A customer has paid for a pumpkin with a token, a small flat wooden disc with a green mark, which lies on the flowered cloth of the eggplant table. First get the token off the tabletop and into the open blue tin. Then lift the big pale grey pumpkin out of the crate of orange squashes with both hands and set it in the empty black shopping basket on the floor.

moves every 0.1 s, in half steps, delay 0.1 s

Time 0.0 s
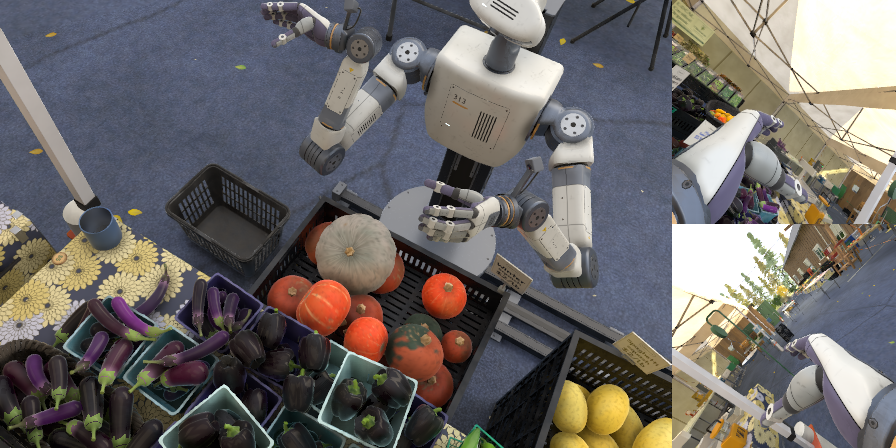C557 R471700518404509475474492596096t515488623i521606624m504606625r487607622l472604602e503777488 L550693392404490527520544588096t515512623i521394624m504394625r487393622l472396602e652774402

hold
B500498503
B500493511
B500486523
B500478535
B499471546
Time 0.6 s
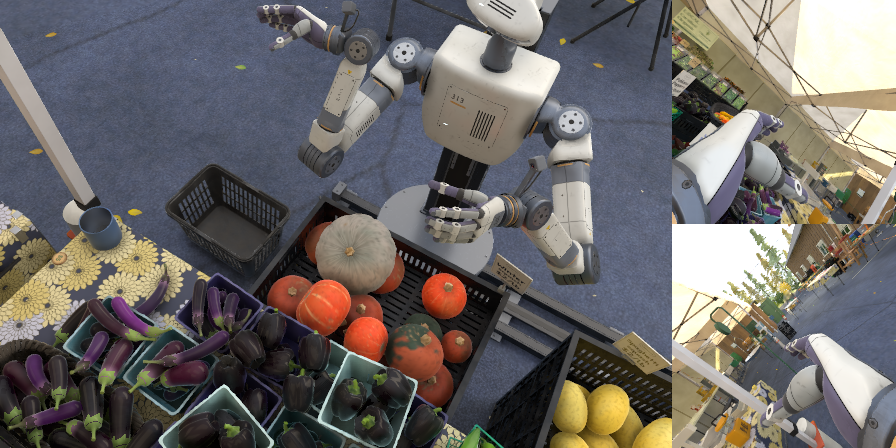C557 R469700513405509471470492595096t515488623i521606624m504606625r487607622l472604602e502777486 L553693391403490522516544589096t515512623i521394624m504394625r487393622l472396602e654774404

B498465556
B496460565
B494455572
B491451577
B488448582
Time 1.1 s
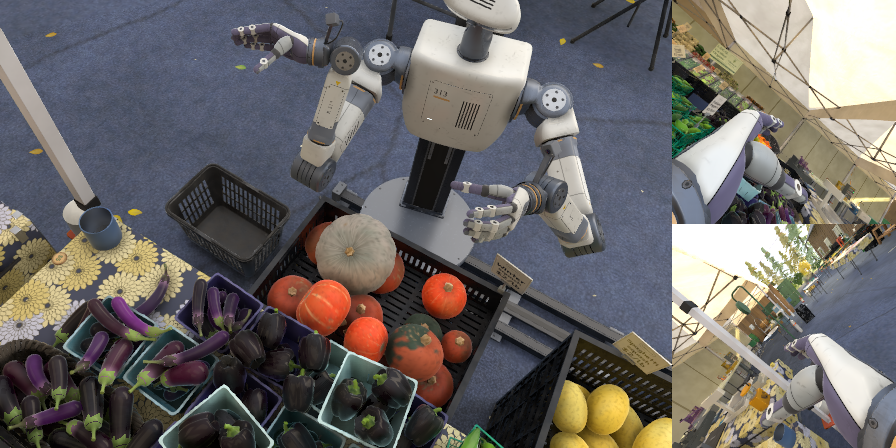C557 R458700490415509449448492585096t515488623i521606624m504606625r487607622l472604602e496777471 L569693392401490498494543590096t515512623i521394624m504394625r487393622l472396602e664774431

B485447584
B482449583
B478452581
B477455579
B477459574
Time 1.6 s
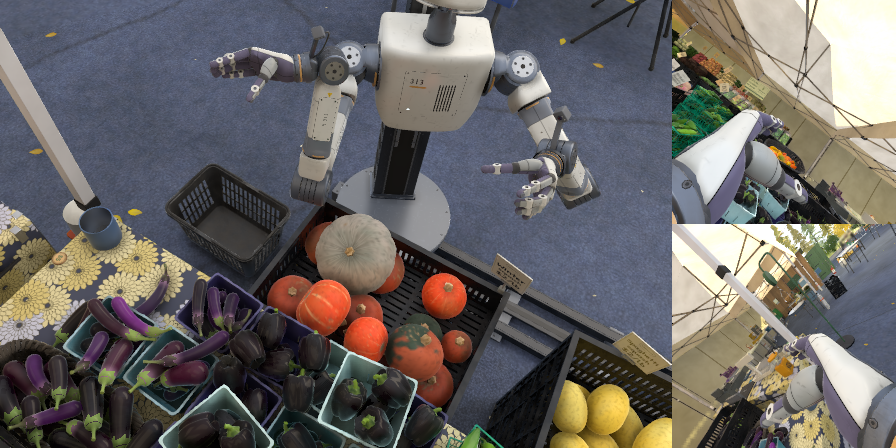C557 R455700467433508426425492566096t515488623i521606624m504606625r487607622l472604602e497777460 L590693406405490469468544584096t515512623i521394624m504394625r487393622l472396602e669774471

B477465566
B478471558
B481477548
B485483538
B490489526
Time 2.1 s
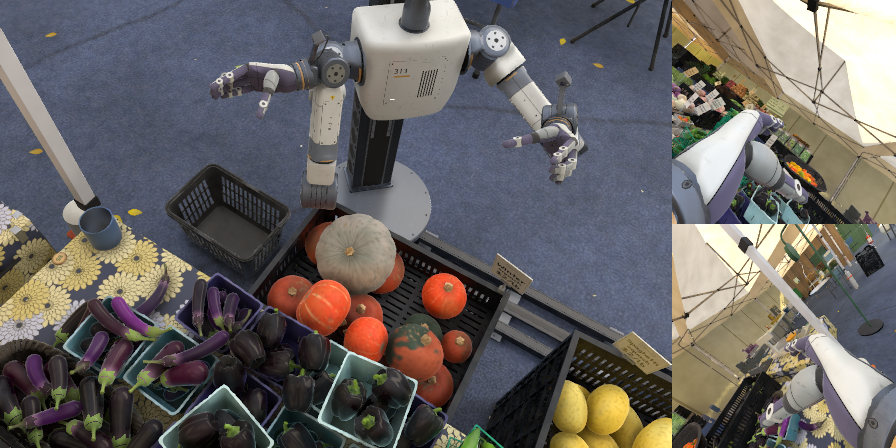C557 R458700456448508415415492551096t515488623i521606624m504606625r487607622l472604602e501777457 L602693421413490452453544577096t515512623i521394624m504394625r487393622l472396602e669774497

B495495514
hold
hold
hold
hold
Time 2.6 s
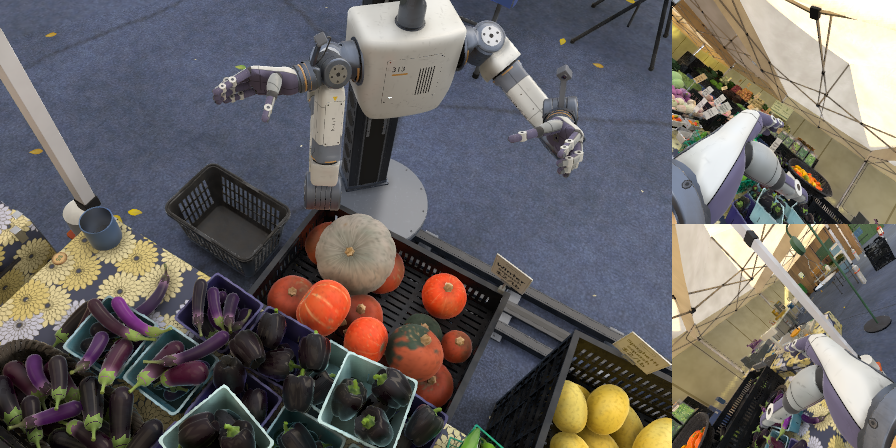C557 R460700454451509413413492548096t515488623i521606624m504606625r487607622l472604602e503777456 L605693423415490449450543575096t515512623i521394624m504394625r487393622l472396602e669774504

hold
hold
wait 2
Rt504502501i501503499m500501500
Rt526517503i503514493m500509499r499503499
Rt551551493i507526485m501525493r497516494l496505497
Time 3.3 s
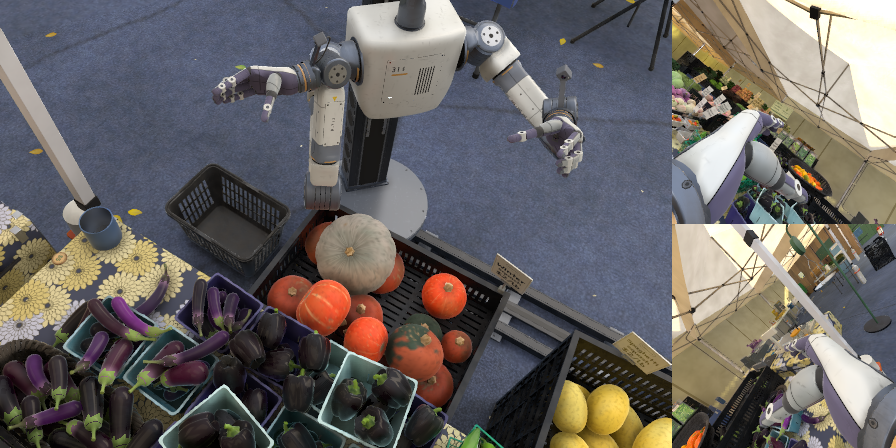C557 R460700454451509413413492548096t517489624i522607624m504607625r487607622l472604602e503777456 L605693424415490449450544575096t515512623i521394624m504394625r487393622l472396602e669774505

Rt552581473i511532477m501537485r493528485l489509494
Rt529581463i510528476m502540474r492530481l485514488
Rt504555469r493525479l484515483
Rt497521486i503508490r496515485l488511486
Rt494509495l493507490
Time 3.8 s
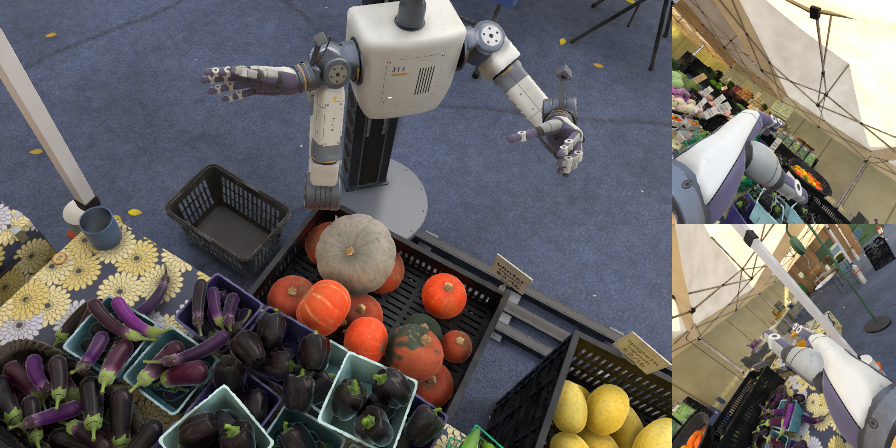C557 R460700454451509413413492548051t571584589i534644596m506656599r478646597l453621587e503777456 L605693424415490449450544575096t515512623i521394624m504394625r487393622l472396602e669774505

Rt497504498
R488506496501504503500i499491510m500487514r501489512l502492508e507516507
R469516488501512506500e508544520
R445530474501522513500i499492508m500486513r501490510l502492509e482574541
R425538461501528520500i499494505m500483512r501487510l503486510e444596561
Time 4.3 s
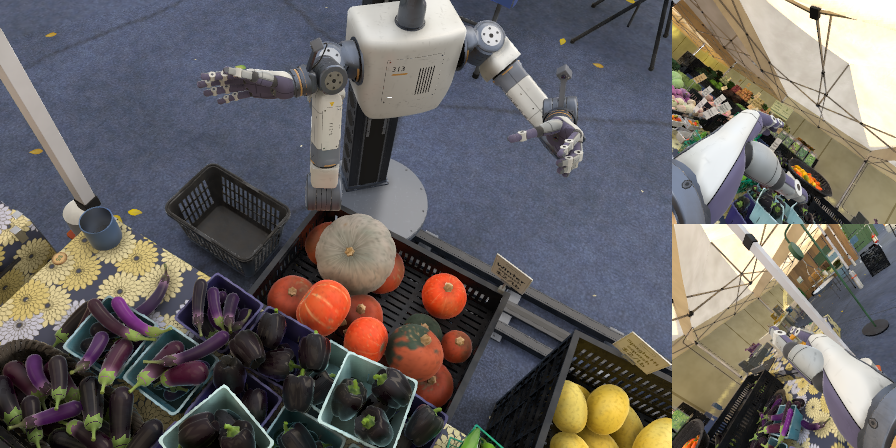C557 R454703452445507417417488554036t568588587i533634607m506644612r478637606l453615592e503785460 L605693424415490449450544575096t515512623i521394624m504394625r487393622l472396602e669774505

R414540448501528527500i499495503m500483511r502483511l503486509
R411534439502522533500i499495503m500488507r501494504l502493505
R415528429504514537500i499494503m500494503r501491505l501496502
R417522423504506539500i499493502l501498501
R419518420504500539500i501510491m500497502r500498501l500499500
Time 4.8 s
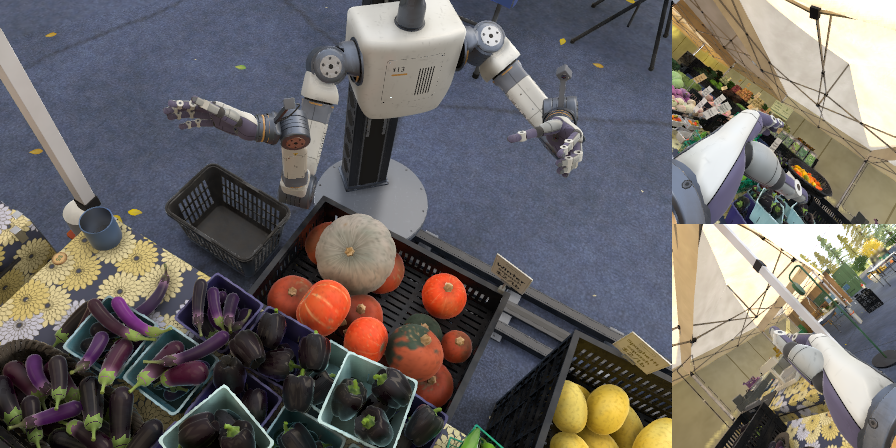C557 R434710438432493427432468566022t568588587i531622616m506627622r480623615l456603600e486802476 L605693424415490449450544575096t515512623i521394624m504394625r487393622l472396602e669774504

R417518419506494541500t499501499i501506495m500494503r501495502l501497502
R419518420508488537500t501500500i500496501m500501500r500499501l500499501
R419518420509484536500t501500500m500502499r500499501
R420518423513482533500
R417520426516480530500i499498501
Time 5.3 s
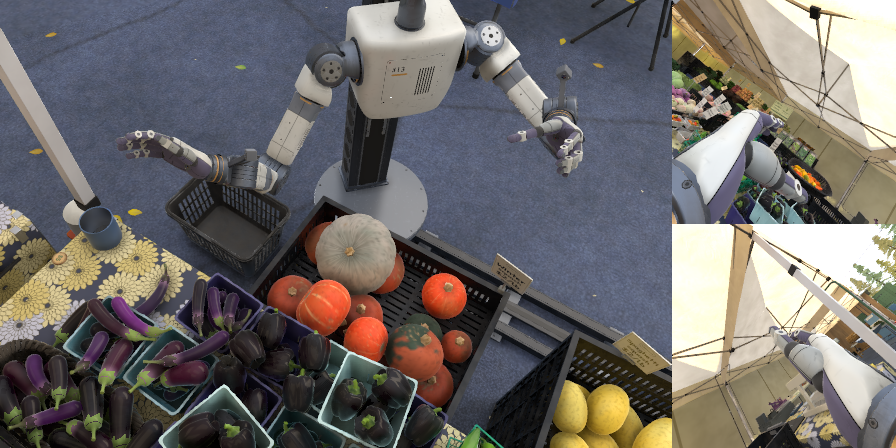C557 R412715415446476420443440557020t569588587i531619616m506626623r480619618l457601602e463804493 L605693424415490449450544575096t515512623i521394624m504394625r487393622l472396602e669774504

R415520429518476527500
R413520435522476525500
R412518442525476520500
R409516449527476516500e425432524
R415514458531480514500
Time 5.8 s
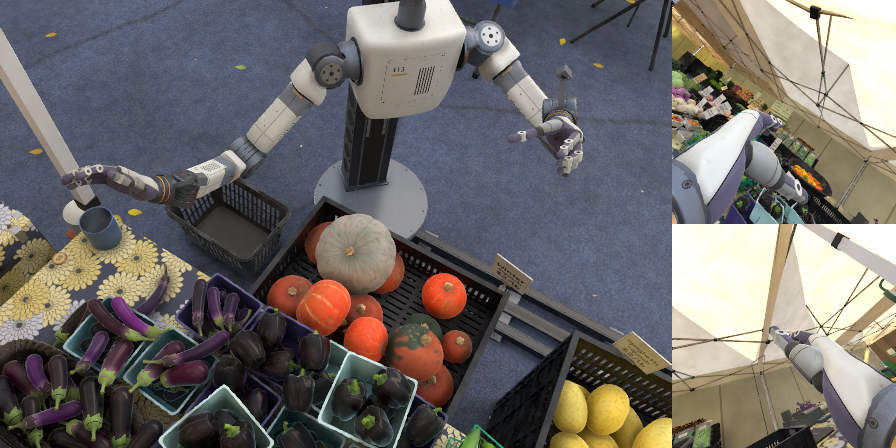C557 R390720398469484406448420531020t569588587i530619616m506626623r480619617l457601602e445792499 L605693424415490449450544575096t515512623i521394624m504394625r487393622l472396602e669774504

R421510467535482512500
R430512474538486509500
R445514481538490509500
R462516488534494511500
R471512497529498510500e454434541
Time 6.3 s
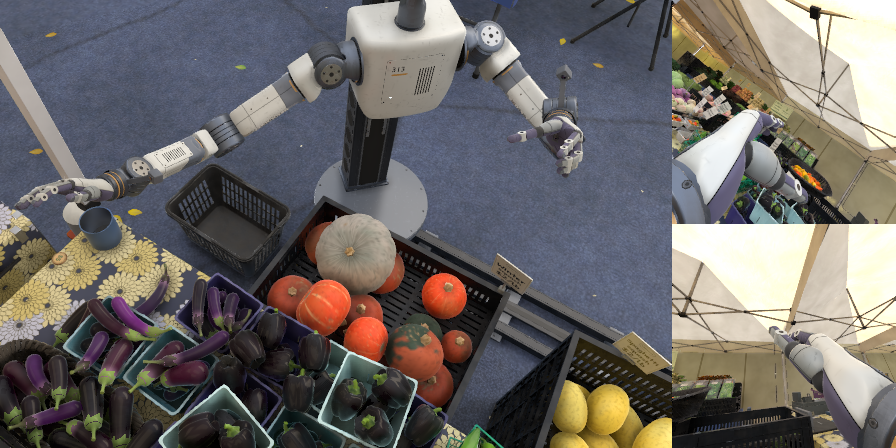C557 R375725392480512403454411499020t569588587i530619616m506626623r480619617l457601602e433776503 L605693424415490449450544575096t515512623i521394624m504394625r487393622l472396602e669774505

R467504509519500501500e455432547
R453486526508498488500
R447482534506498485500
R459490528511500491500
R474500516517500497500
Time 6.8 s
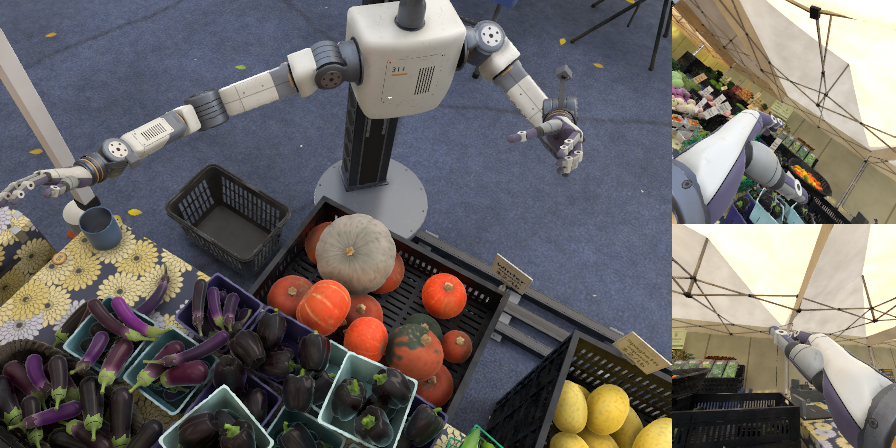C557 R365724398483524404449415488020t569588587i530619616m506626623r480619617l457601602e424760514 L605693424415490449450544575096t515512623i521394624m504394625r487393622l472396602e669774505

R480504511518500498500e484448520
R478508511521498498500e492464512
R471516517529500496500e496474509
R470524523537502496500
R472532527539504496500
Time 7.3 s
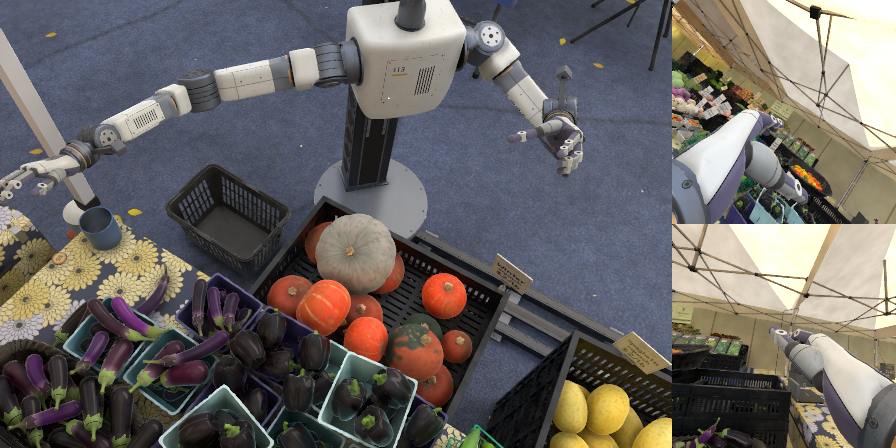C557 R360726401484541410448419472020t569588587i530619616m506626623r480619617l457601602e422752517 L605693424415490449450544575096t515512623i521394624m504394625r487393622l472396602e669774505

R476538527540504491500
R484544527540506488500
R489546526540508488500
R493550527538510487500
R498552528536510486500
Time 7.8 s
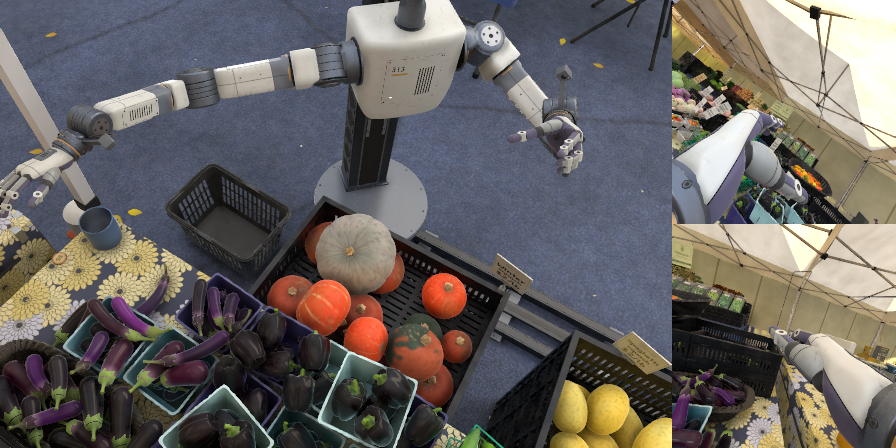C557 R355739410485573433438440449020t569588587i530619616m506626623r480619617l457601602e422749517 L605693424415490449450544575096t515512623i521394624m504394625r487393622l472396602e669774504

R502558528536510483500
R507560529536512483500
R511562530536514483500
R513562531534516482500
R513564533534516482500
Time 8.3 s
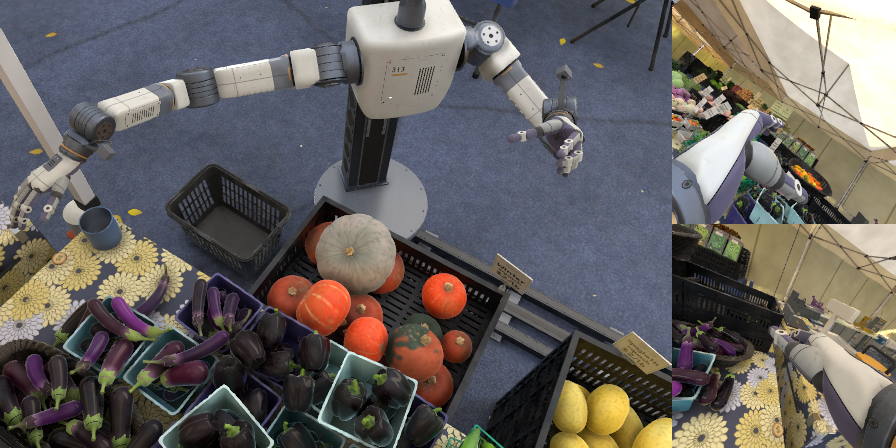C557 R357755418491591460425467442020t569588587i530619616m506626623r480619617l457601602e422749517 L605693424415490449450544575096t515512623i521394624m504394625r487393622l472396602e669774504

R515564535534516482500
R517564536533518484500
R517562539533518487500
R519560542533520487500
R518556541532520488500
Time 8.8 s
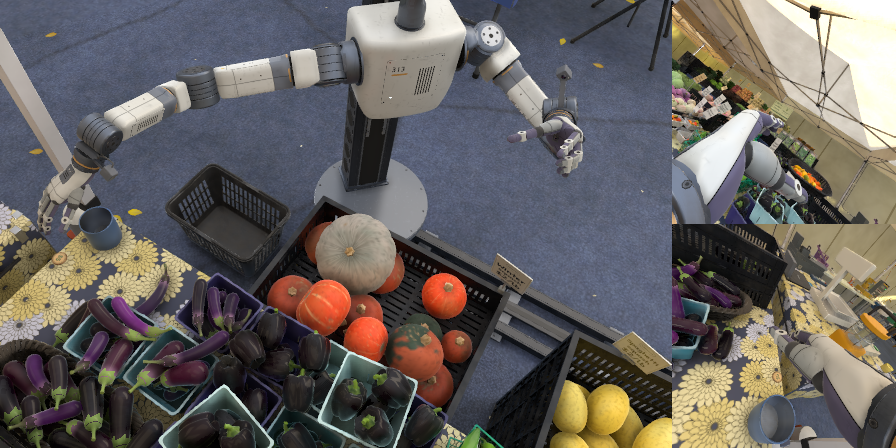C557 R362772429500599488414494450020t569588587i530619616m506626623r480619617l457601602e422749517 L605693424415490449450544575096t515512623i521394624m504394625r487393622l472396602e669774504

R515546535526516491500
R509532526519512494500
R505514513
R502504504504502498500
hold
